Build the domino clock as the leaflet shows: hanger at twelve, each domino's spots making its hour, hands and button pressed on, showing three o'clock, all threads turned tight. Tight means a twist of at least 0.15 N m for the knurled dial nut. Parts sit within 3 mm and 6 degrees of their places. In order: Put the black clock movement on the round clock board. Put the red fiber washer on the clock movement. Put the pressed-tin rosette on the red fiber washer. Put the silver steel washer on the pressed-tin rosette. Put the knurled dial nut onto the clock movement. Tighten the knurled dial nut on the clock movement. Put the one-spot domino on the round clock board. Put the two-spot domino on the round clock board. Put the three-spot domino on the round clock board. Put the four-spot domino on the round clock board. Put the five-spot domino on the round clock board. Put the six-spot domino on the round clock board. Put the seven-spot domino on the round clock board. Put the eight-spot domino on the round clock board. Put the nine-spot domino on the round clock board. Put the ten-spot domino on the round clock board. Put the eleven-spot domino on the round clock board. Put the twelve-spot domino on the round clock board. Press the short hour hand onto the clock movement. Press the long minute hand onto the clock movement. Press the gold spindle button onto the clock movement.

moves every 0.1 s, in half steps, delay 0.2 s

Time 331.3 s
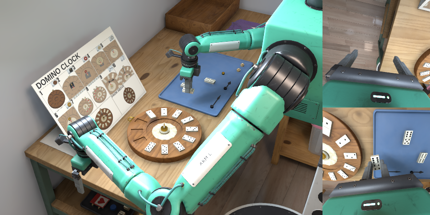C539 R520765600500600500528500596023e613715625 L439761475500600500549500587110e503710408

R420498399501458502500
R420498399499460503500e399490445
R419498397498460501500
R420498399498460501500
R421500396499458503500
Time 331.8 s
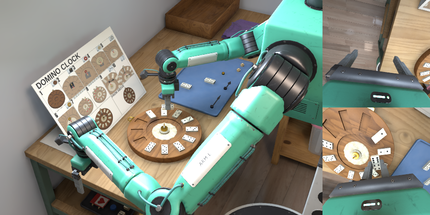C539 R498765572500600500491500600023e586716611 L438761475500600500549500587110e503710408

R425506403499460503500
R429516410501464502500
R444528429500472500500
R458534448499480503500
R480534472499488503500
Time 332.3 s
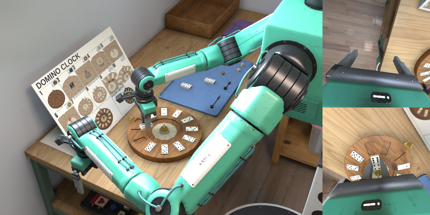C539 R477768547501600500456500590023e562711591 L438761475500600500549500587110e503710407

R493526488499494503500
R500516500
hold
R503500501
hold
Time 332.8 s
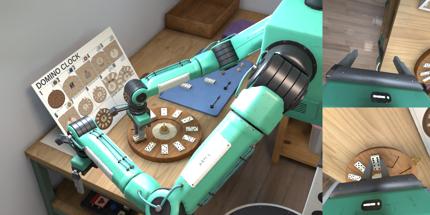C539 R473775541500600500449500586023e557710582 L439761475500600500549500587110e503710408

hold
hold
hold
hold
R504498502
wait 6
R504502500500498500500
R504506500
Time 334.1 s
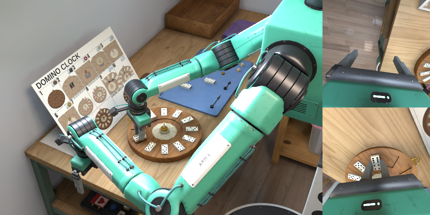C539 R473775542500600500450500586023e557710582 L438761475500600500549500587110e503710408

R504510500
R503508501
R503506501
R503502501
R503502501
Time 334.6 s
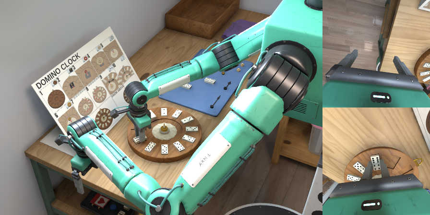C539 R473777541500600500449500586023e557710581 L438761475500600500549500587110e503710408

R503502501
R503504501
R503506501
hold
hold
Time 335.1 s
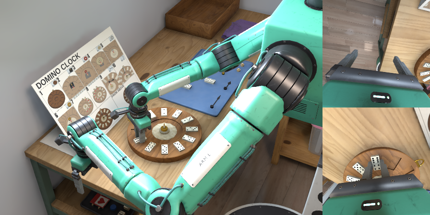C539 R473779541500600500449500586023e557710581 L438761475500600500549500587110e503710408

hold
R503498501500500500510
R503498501500500500508
hold
hold
R501492502
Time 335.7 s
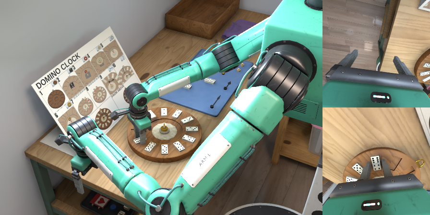C539 R473779541500600500449500586031e557711580 L438761475500600500549500587110e503710408

R501480502
R505460504
R507436507500502500500e494484528
R513434520500506500500
R522452538500512500500
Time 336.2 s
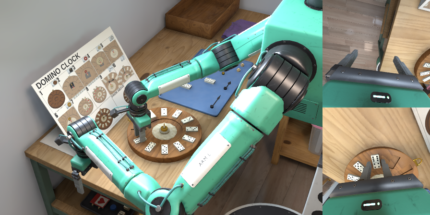C539 R473775542500600500449500586031e557710582 L438761475500600500549500587110e503710408

R535476563499520498500
R547490586499528498500
R555498603500532500500
R558500612500534500500
R558500612500536500500
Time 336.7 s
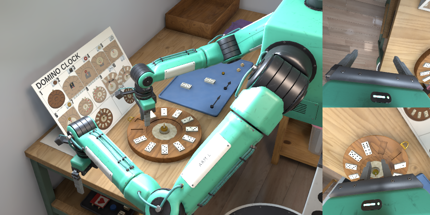C539 R480765554500600500462500592031e564710595 L438761475500600500549500587110e503710407

R560498611500536500500
R560498611500536500500
R560500614500536500500e569494558
R560500614500536500500e567490555
R560498614499536498500
